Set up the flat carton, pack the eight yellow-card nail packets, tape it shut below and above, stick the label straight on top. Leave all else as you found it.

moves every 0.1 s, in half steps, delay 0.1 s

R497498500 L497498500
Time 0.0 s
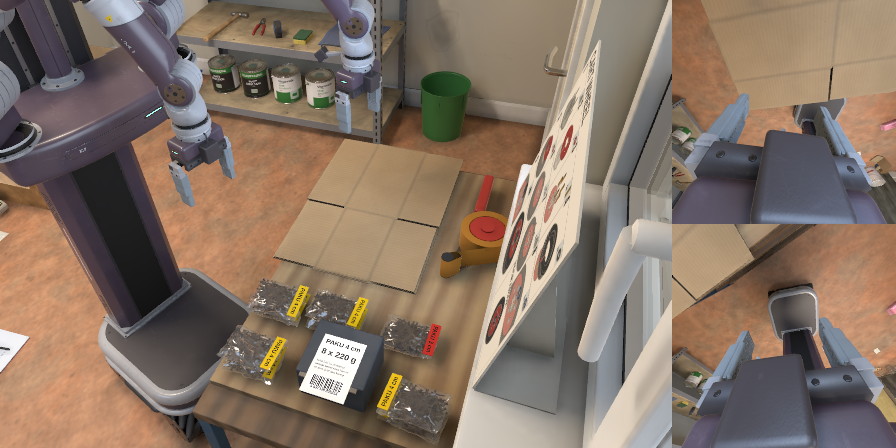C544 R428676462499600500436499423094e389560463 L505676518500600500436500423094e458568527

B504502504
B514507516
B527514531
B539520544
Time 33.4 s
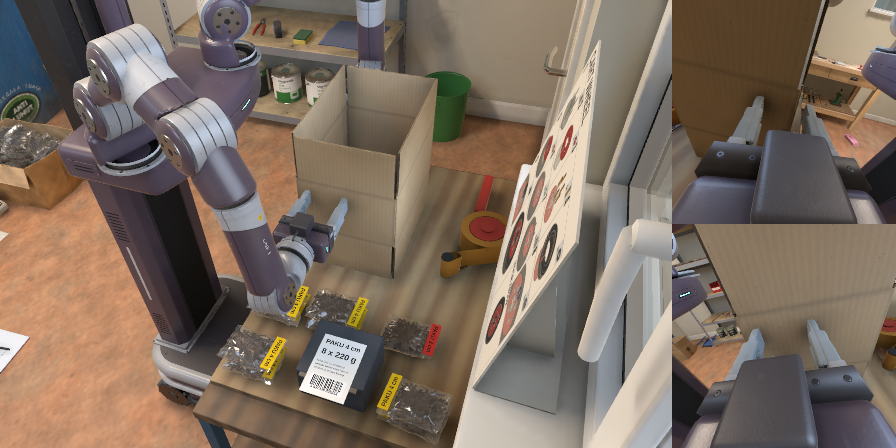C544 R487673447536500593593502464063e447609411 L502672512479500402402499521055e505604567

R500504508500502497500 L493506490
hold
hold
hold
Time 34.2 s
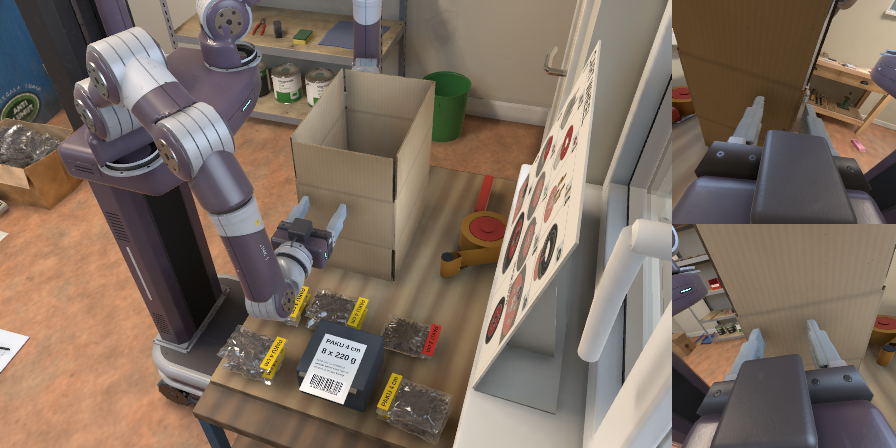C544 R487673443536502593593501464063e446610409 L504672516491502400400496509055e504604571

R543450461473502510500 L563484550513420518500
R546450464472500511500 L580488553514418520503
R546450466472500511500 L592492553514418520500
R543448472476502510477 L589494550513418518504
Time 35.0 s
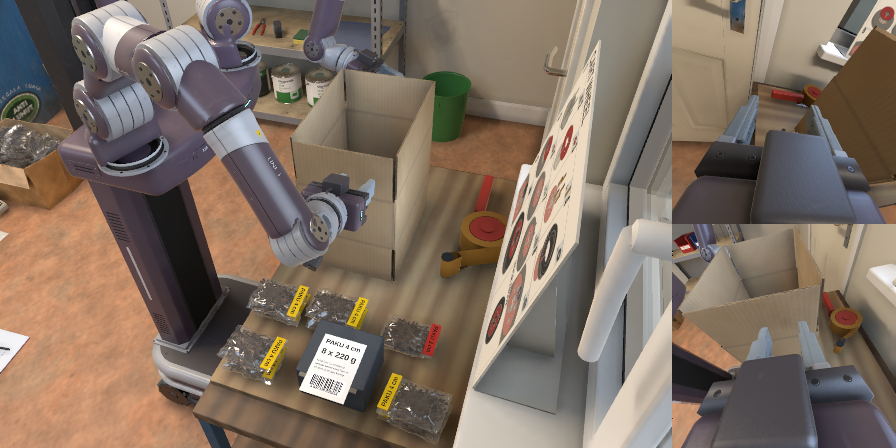C544 R502652434535534587593501463040e445585416 L531668534584527454456487411069e495586569

L523440483523450511500e440396345
L527426471517470523506e382364394
L520436469511488543500
L510452473509498561506
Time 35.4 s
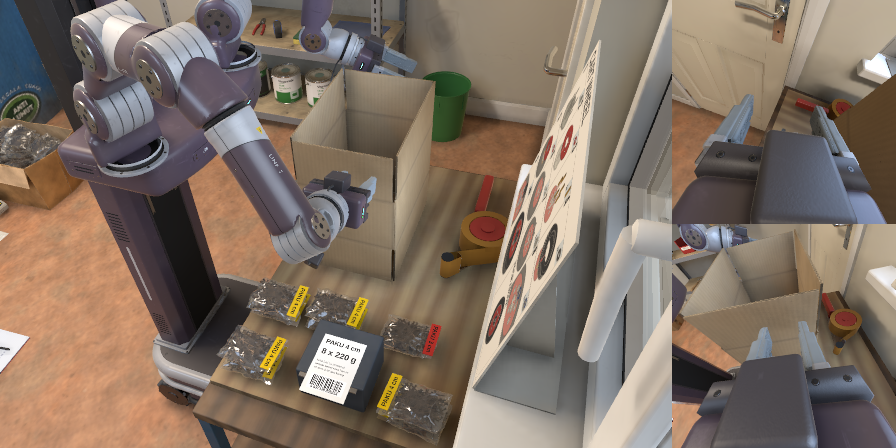C544 R502652434534534588593501463040e445584416 L537656530589544486486497401082e483566540

L504460479509504572500
L504460479509504575506
L503458480512504575500
L499456479511506571500
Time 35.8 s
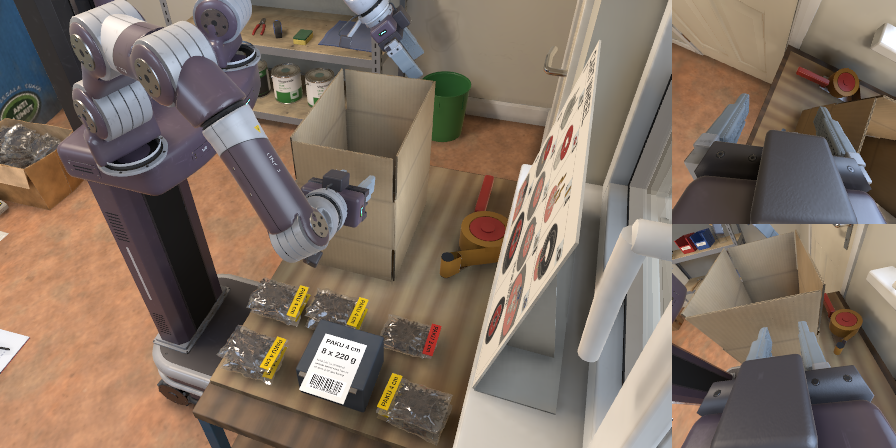C544 R502652434535534588593501463040e445584416 L538647525555583489486496401094e462548540

L489460469487514552500
L481466452456520529500
L478468440438522516500
L475472432436522512500
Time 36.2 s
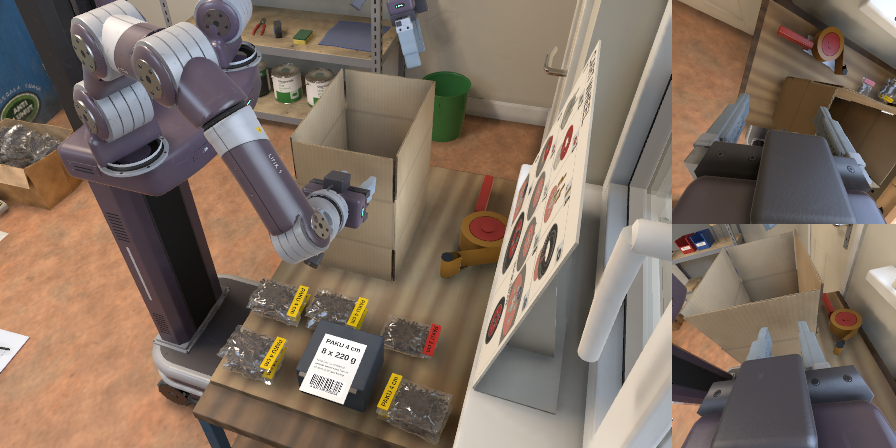C544 R502652434535534588593501463040e445584416 L535639517524592470479474406094e464548541

L471488419442518509500
L468506411452514508500
L478510440472508505500
L490506479490504501500
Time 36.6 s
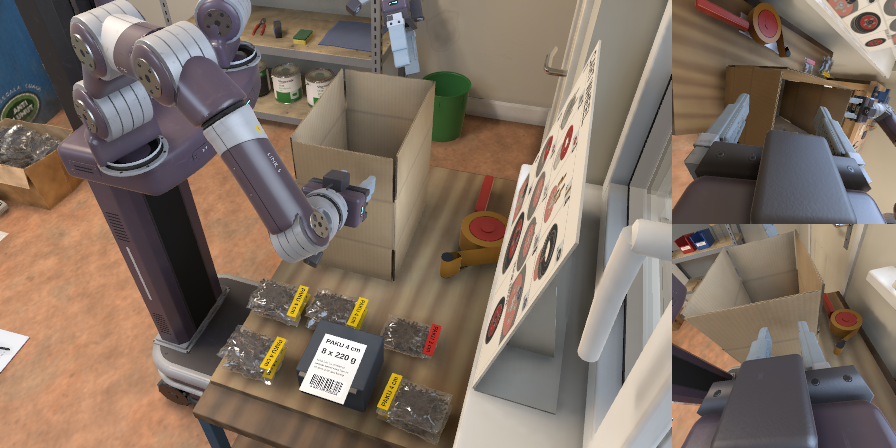C544 R502652434535534588593501463040e445584416 L529637499512575435472440425094e468550543

hold
hold
hold
hold
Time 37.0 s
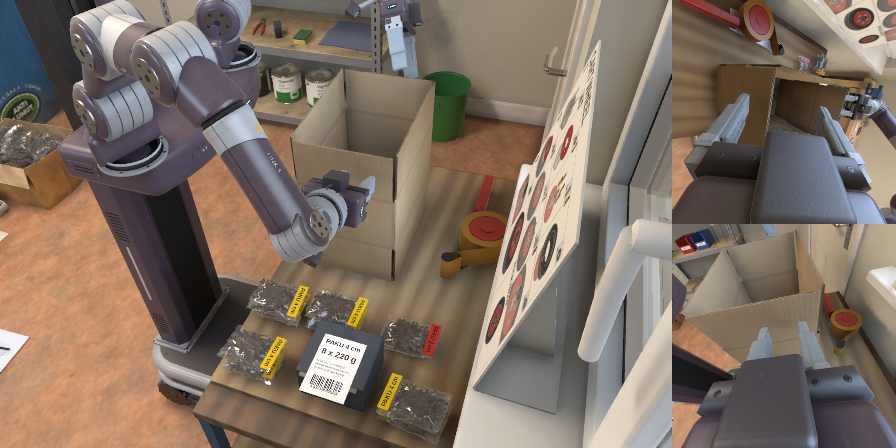C544 R502652434535534588593501463040e445584416 L529637498511574433471438427094e470551542

L499502501
L497502503
hold
hold
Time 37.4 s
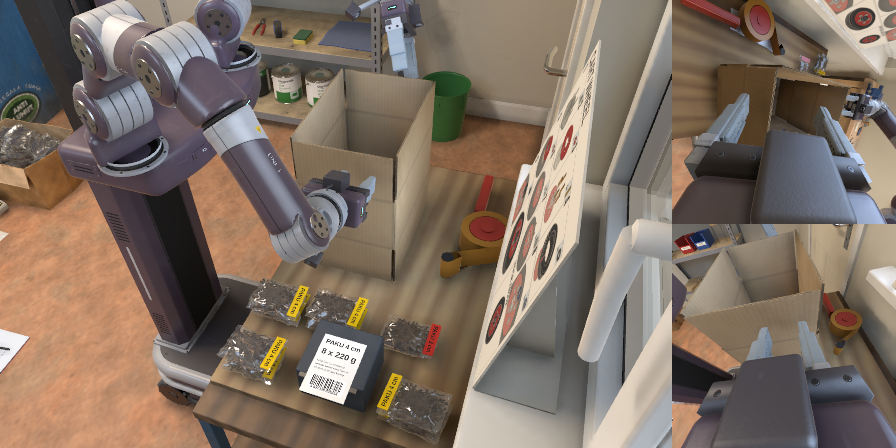C544 R502652434535534588593501463040e445584416 L529638498511574433471438427094e470551542

hold
R505498523 L489500477503500500500
R512496544500498500500 L479502453507500499500
R514498548499498499500 L475506446516500496500
R512502541 L475510449524502493500
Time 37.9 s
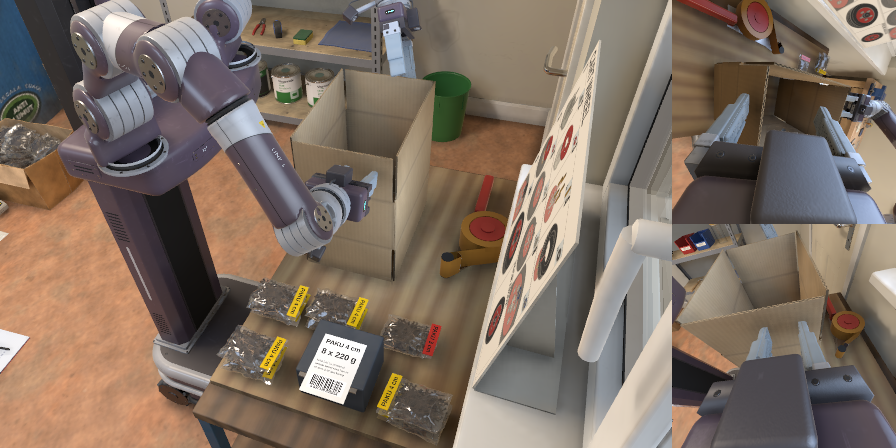C544 R504652439534534588593501464040e446583419 L527639493511575435471440425094e468550540

R511508534497500500500 L476516450528504495500
R511510531 L478522452528504495500
R510512527499500501500 L479530453527502496500
R508516528499500501500 L481536457525502495500
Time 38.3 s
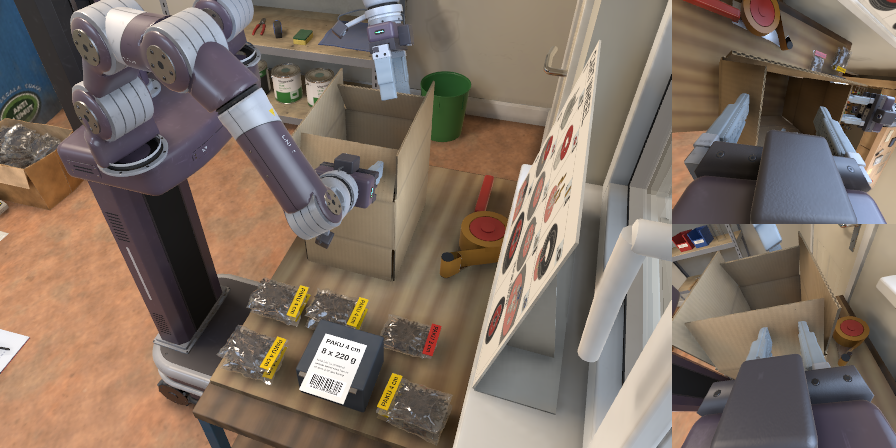C544 R506653446534535587593500464040e448583423 L522642483514586452467458415094e465549532

R508520526499500501500 L483542463525502495500
R507522524499500501500 L485546467527502496500
R507524524499500501500 L486550472525500497500
R505526523497500500500 L489554477525500497500
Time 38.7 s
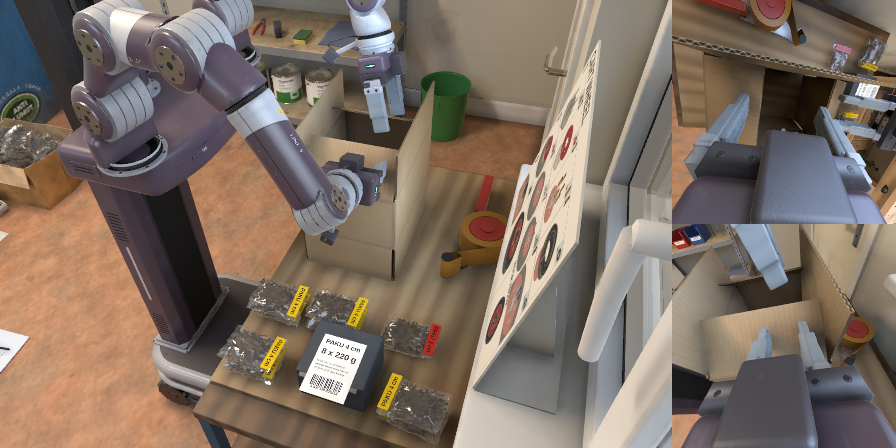C544 R508657450534537587593501464040e450584425 L519651474517594471464478409094e466552522

R506528520497500500500 L490560484527500496500
R499526507497502503490 L494558491525500495500
R471498467493510504500 L496536496514500497500
R437464430490518507490 L497514500
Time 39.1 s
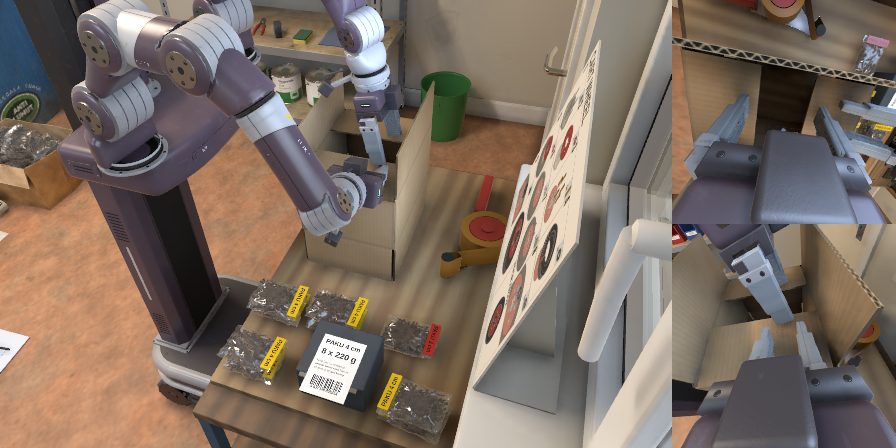C544 R509662453534538586593501463030e451587426 L517663470520598490464498407094e470559511

R404446429487522507500
R382448448487522507494
R373452482489522508500 L497502503500500500500
R374456515489522508500
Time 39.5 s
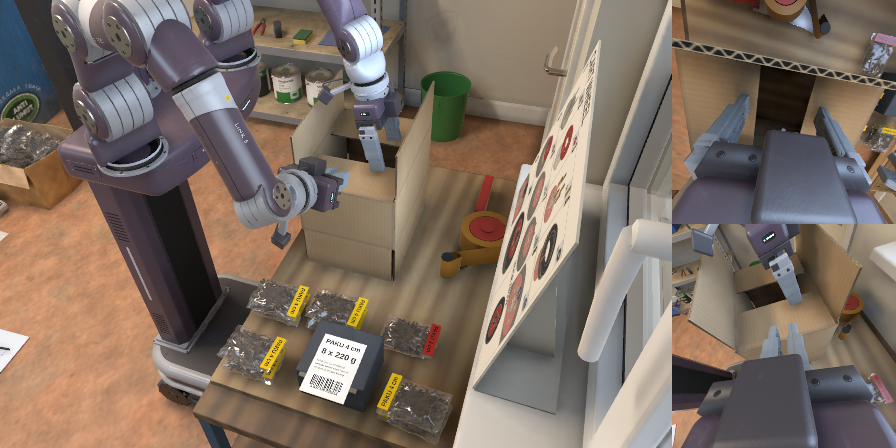C544 R491653440545547576586501449014e434572425 L517664470520598492464499407094e470560510

R378466539487522510500e400424576 Le503502500
R388476551489518508500e417430573 Le503504500
R420486567493510507500e449448559 Le503504500
R461496577e477468542 Le503504500
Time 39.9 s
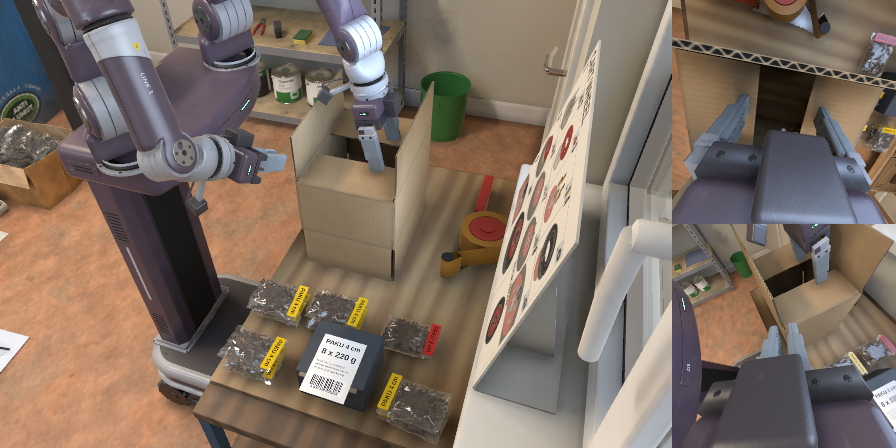C544 R465646446554556563576500434014e412555439 L517664470520598492464500407094e470560510

R508502582e507480524 Le501504501
R540506575e530488510
R556504543e541498496 Le504502499
R562500506
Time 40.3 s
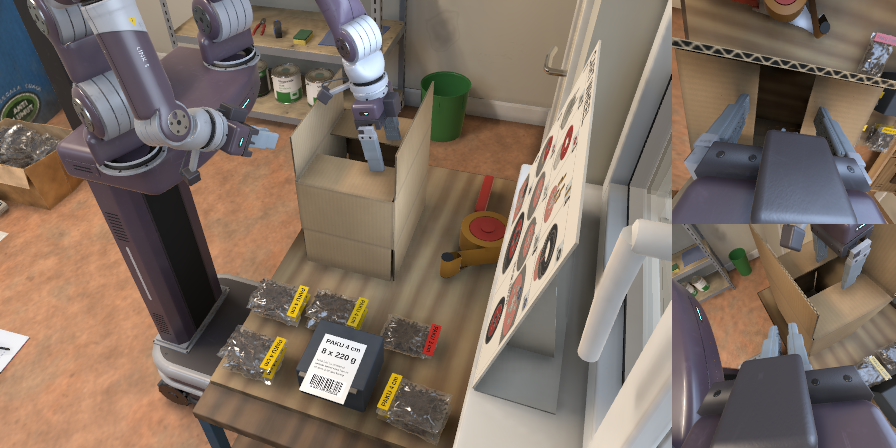C544 R465646462554558561575501434014e412550446 L517664470520598492464499407094e470560510

R558502488
R550506482
R544512482
R544518482
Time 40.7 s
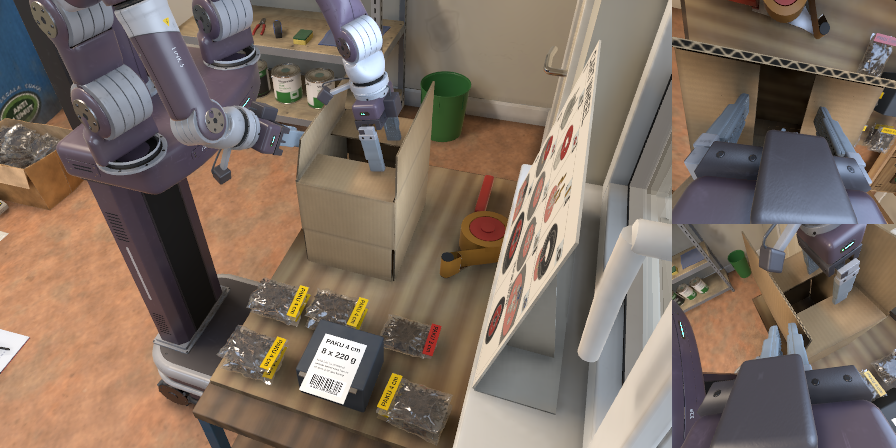C544 R477647461553557562575501434013e420552442 L517664470520598491464499407094e470560510

R543528483
R540534483
R534538486
R530540487
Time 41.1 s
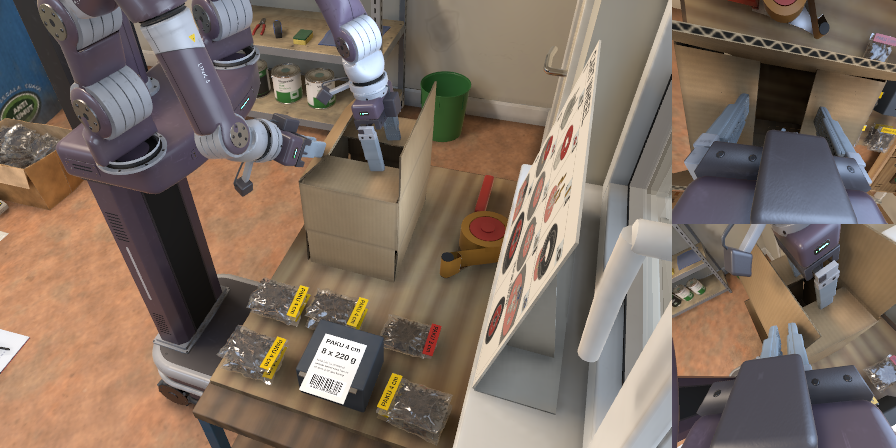C544 R485652458553557563576501434013e429557438 L517664470520597491464499407094e470560510

R523544489
R517544492
R509530497
hold
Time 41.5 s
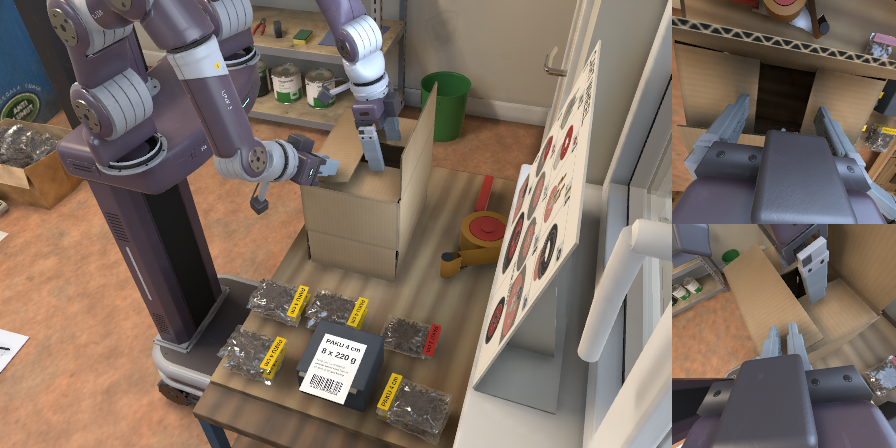C544 R490660456553557562575501434014e437563433 L517664470520598491464499407094e470560510

hold
hold
L472488517503498509500
L443476531506498514500
